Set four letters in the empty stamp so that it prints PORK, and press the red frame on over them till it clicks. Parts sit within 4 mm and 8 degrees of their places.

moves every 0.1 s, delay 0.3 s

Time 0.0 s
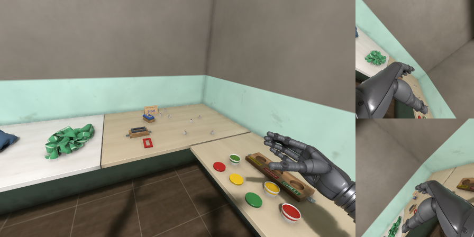C524 R562551328409495542542488590096t515488623i521606624m504606625r487607622l472604602e626602229 L419533293582492557557511419096t515512623i521394624m504394625r487393622l472396602e384611214 E489515

hold
R500497500 L500497500
R500490499e494502504 L500490499e499490496
R500482499501500500500e491499506 L500482498501500500500e500481493
R500475498e491492507 L500476498e500475492
R500473499e494487509 L500473499e497471495
R500474500e494485507 L500474500e498472496
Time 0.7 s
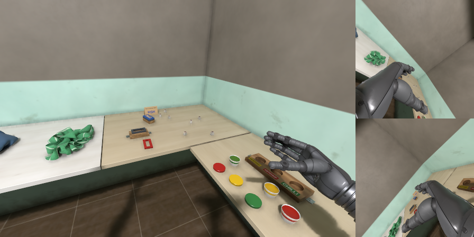C523 R562550329409495542542487590096t515488623i521606624m504606625r487607622l472604602e624606233 L419532295582492557557511419096t515512623i521394624m504394625r487393622l472396602e383611215 E489515

R500477501e495484504 L499477501e500475496
R500479501e495484503 L499479501e502477496
R500479501e495483502 L500479501e501476496
R499480501e495483502 L500480501e502477495
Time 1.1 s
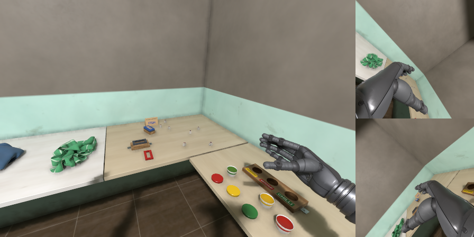C520 R561551335409495541542487590096t515488623i521606624m504606625r487607622l472604602e620611242 L418533300582491557558512419096t515512623i521394624m504394625r487393622l472396602e382611219 E489515

R499479501e495483502 L500480502e501477496
R500479502e495483503 L499479502e501477497
R500480502e495483502 L499480502e501477497
R500482502499500500500e494484502 L500481502499500500500e501478496
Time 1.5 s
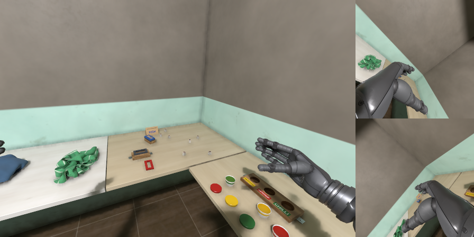C518 R559552340409495541542487590096t515488623i521606624m504606625r487607622l472604602e617614248 L417534305582491557558512419096t515512623i521394624m504394625r487393622l472396602e381611222 E489515

R499484502e492486500 L500484502e503480495
R499489502e491490499 L499490502e504486494
Re493497499 L499497502
hold
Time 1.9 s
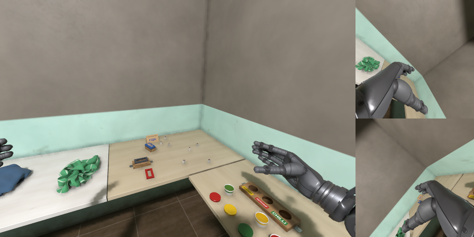C517 R559554344409495541542488590096t515488623i521606624m504606625r487607622l472604602e614617253 L416536310582492557558511419096t515512623i521394624m504394625r487393622l472396602e381612224 E489515

R500500501
hold
hold
hold
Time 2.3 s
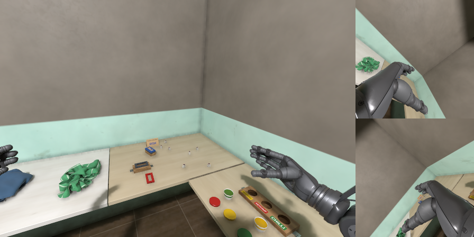C516 R558556345409495541542488590096t515488623i521606624m504606625r487607622l472604602e612620253 L416539311582492557558511419096t515512623i521394624m504394625r487393622l472396602e382613224 E489515

B502500500
B507501501
R500500502 B515501503
B523501504
B529502505
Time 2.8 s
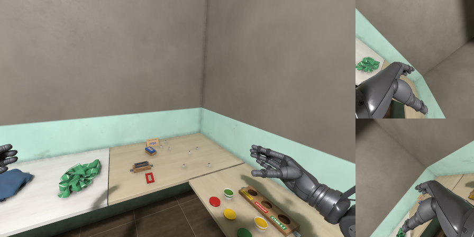C516 R558556345409495541542487590096t515488623i521606624m504606625r487607622l472604602e612620254 L416538311582492557558511419096t515512623i521394624m504394625r487393622l472396602e382613225 E489515

B536503506
B542503508
B547503509
B553504509
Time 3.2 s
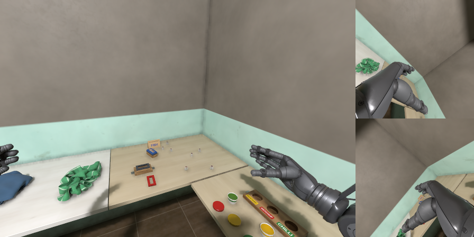C516 R558556346409495541542488590096t515488623i521606624m504606625r487607622l472604602e611619257 L416539312582492557558511419096t515512623i521394624m504394625r487393622l472396602e381613226 E489515

B557505510
B561505511
B565505512
B569505512
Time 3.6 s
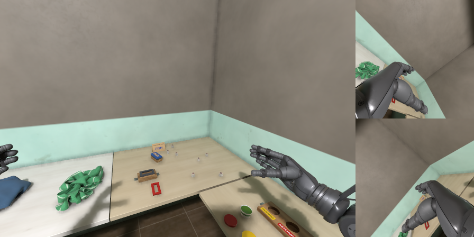C516 R558556346409495541542488590096t515488623i521606624m504606625r487607622l472604602e611619258 L416538311582492557558511419096t515512623i521394624m504394625r487393622l472396602e381613227 E489515

B570505512
B573506513
B574506513
B574506513
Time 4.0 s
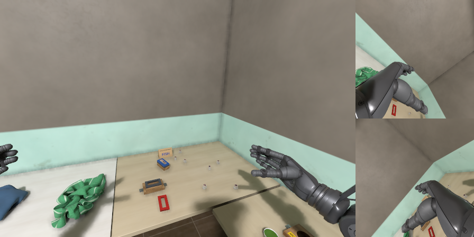C516 R558556346409495541542488590096t515488623i521606624m504606625r487607622l472604602e611619258 L416538311582492557558511419096t515512623i521394624m504394625r487393622l472396602e381613227 E489515

B573506513
B571506513
B570505513
B569505512
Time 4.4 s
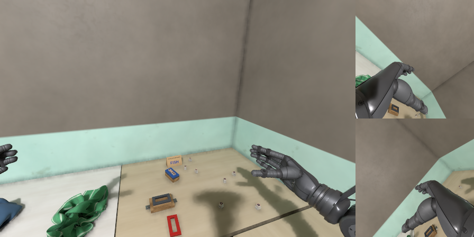C516 R558556345409495541542488590096t515488623i521606624m504606625r487607622l472604602e611619257 L416539311582492557558511419096t515512623i521394624m504394625r487393622l472396602e381613226 E489515

B564505511
B561505511
B557504510
B552504509
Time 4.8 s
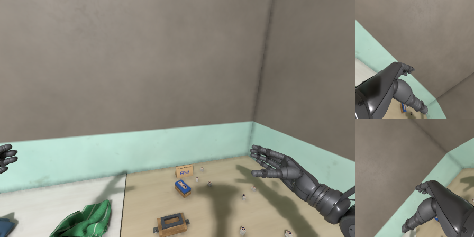C516 R558556345409495541542488590096t515488623i521606624m504606625r487607622l472604602e611619257 L416539311582492557558511419096t515512623i521394624m504394625r487393622l472396602e381613226 E489515

B546504508
B540503507
B534502506
B527502505
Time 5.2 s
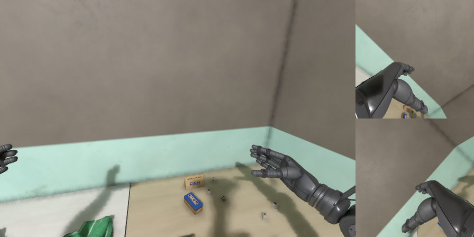C516 R558556345409495541542488590096t515488623i521606624m504606625r487607622l472604602e611619255 L416539311582492557558511419096t515512623i521394624m504394625r487393622l472396602e381613225 E489515

B521502504
B514501503
hold
hold
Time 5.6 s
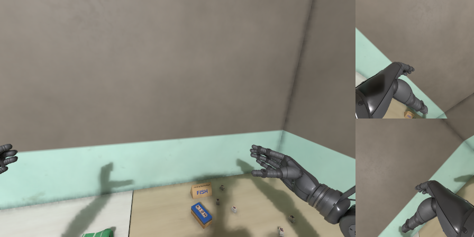C516 R558556345409495541542488590096t515488623i521606624m504606625r487607622l472604602e612619253 L416539311582492557558511419096t515512623i521394624m504394625r487393622l472396602e382613224 E489515

hold
hold
hold
hold
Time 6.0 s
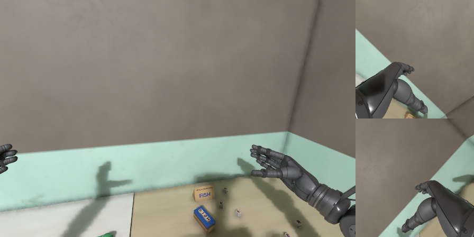C516 R558556345409495541542488590096t515488623i521606624m504606625r487607622l472604602e612619253 L416538311582492557558511419096t515512623i521394624m504394625r487393622l472396602e382613223 E489515

E499504
E494523
E485555
E476589
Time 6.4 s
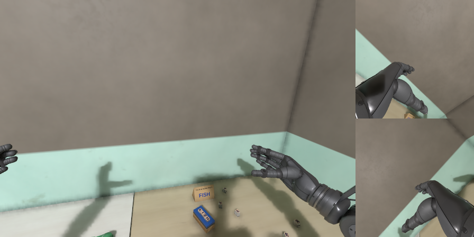C516 R558556345409495541542488590096t515488623i521606624m504606625r487607622l472604602e612619253 L416539311582492557558511419096t515512623i521394624m504394625r487393622l472396602e382613224 E489515

E469614
E467623
E469613
E477586
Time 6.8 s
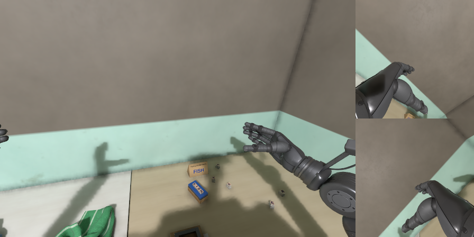C530 R551551350407495535536488593096t515488623i521606624m504606625r487607622l472604602e610614262 L411533307578492562563511423096t515512623i521394624m504394625r487393622l472396602e382608218 E485529

hold
hold
hold
hold
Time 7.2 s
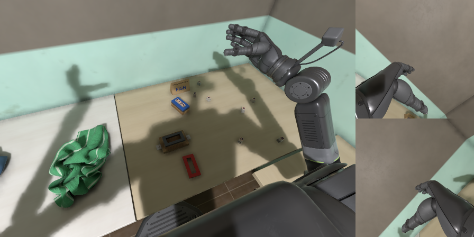C556 R536543361403495524524488596096t515488623i521606624m504606625r487607622l472604602e605606280 L402525301570492571572511431096t515512623i521394624m504394625r487393622l472396602e384600209 E478554

hold
hold
hold
hold
Ri498500500m500487500r500495501
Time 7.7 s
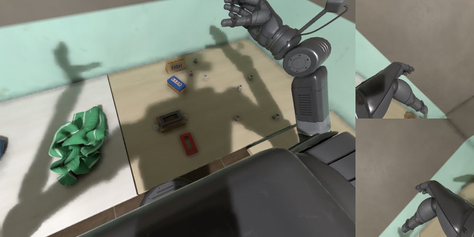C558 R534542362403495523523488596096t515488623i521606624m504606625r487607622l472604602e605606282 L401525300569492572572511432096t515512623i521394624m504394625r487393622l472396602e385599209 E477557

Ri496500500m500461491r500472499l501485506
Ri495500500m501444468r501440477l505454502
Rm502455454r502442452l507437477
Ri498500500m502478461r505468448l506454454
Rm501495480r502494469l504483458
Rr500500490l500500480
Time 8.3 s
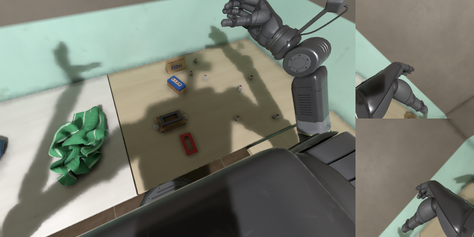C558 R534542362403495523523488596077t515488623i517605624m505555604r485557610l473570608e605606282 L401525300569492572572511432096t515512623i521394624m504394625r487393622l472396602e385599208 E477557

Rm500500498r500500498l500502495
R499504504499500498500r500500498l501501498
R498515511498499493500
R497526519497498487500r500500499
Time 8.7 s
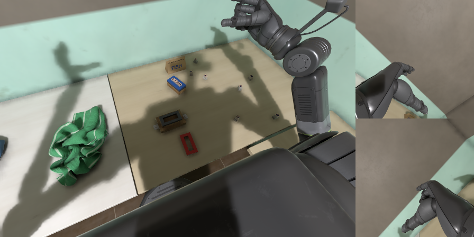C558 R534542362403495523523488596072t515488623i515605624m506544575r490540568l478539562e605606283 L401525300569492572572511432096t515512623i521394624m504394625r487393622l472396602e385599208 E477557

R496534524496498483500
R495538527496498482500
R494538528496498481500
R494538527496498481500t500502501i500498501
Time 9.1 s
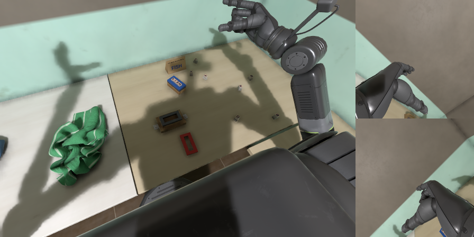C558 R533550367403508521520488597072t515488623i515606624m506544574r490540566l479539560e609600284 L401525300569492572572511432096t515512623i521394624m504394625r487393622l472396602e385599209 E477557

R495538527496498481500t500510503i500490503m500500498r500500499l500500498
R495537526496498482500t500503501i500497501m500499500r500500501l500500499
R496532524496499483500t500501500m500500501r500500501
R496529521497499484500t500501500i500501500m500500501l500500501
